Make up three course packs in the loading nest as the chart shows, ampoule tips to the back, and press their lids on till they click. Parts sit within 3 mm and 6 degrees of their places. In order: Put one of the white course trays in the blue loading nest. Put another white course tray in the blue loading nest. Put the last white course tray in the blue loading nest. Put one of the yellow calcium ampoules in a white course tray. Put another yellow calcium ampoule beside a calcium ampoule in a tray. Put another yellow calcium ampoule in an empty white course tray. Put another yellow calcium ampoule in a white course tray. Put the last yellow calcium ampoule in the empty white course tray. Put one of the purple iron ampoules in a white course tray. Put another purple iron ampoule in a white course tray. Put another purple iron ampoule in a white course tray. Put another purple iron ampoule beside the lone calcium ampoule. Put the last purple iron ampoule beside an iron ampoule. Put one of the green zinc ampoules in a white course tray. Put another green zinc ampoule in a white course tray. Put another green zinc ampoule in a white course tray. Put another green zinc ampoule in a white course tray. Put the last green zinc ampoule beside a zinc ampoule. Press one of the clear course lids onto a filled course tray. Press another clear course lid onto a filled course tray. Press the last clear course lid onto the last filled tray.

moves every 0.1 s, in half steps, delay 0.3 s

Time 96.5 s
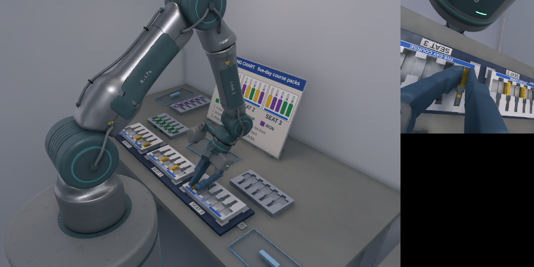C532 R491675449448584486442477578010e495532437

hold
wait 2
R497492500
R497484500
R498466499
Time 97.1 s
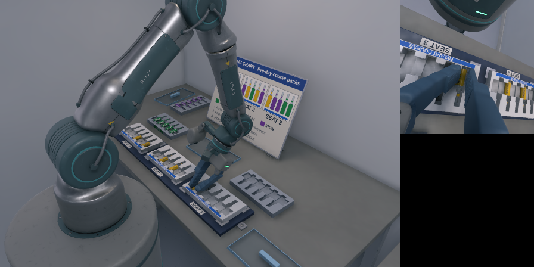C532 R491675449448584486441477578014e495532437

R498450499
R498444499
R496450499
R497468497
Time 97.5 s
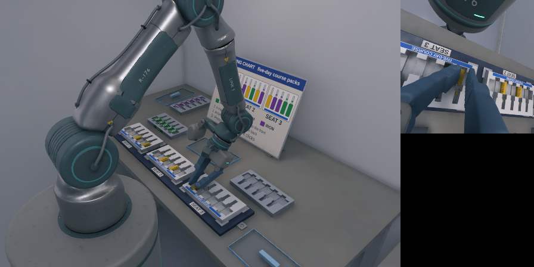C532 R491669450449585486441477578014e492528435

R498484499
R498494499
hold
hold
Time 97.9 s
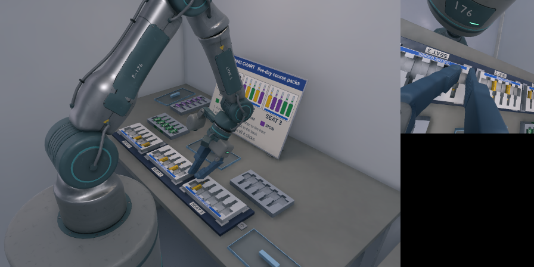C532 R491662449449585486441477578014e488524432

hold
B500502500
B501509500
B503519500
B505530500
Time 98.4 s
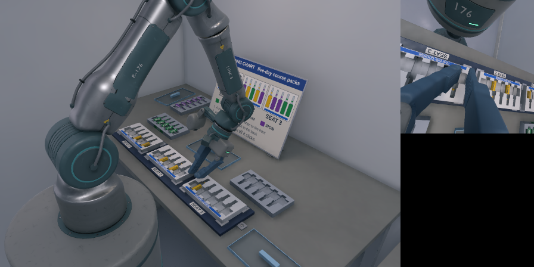C532 R491662450448584486441477578014e488523432

B506539500
B506548501
B507556501
B509563501
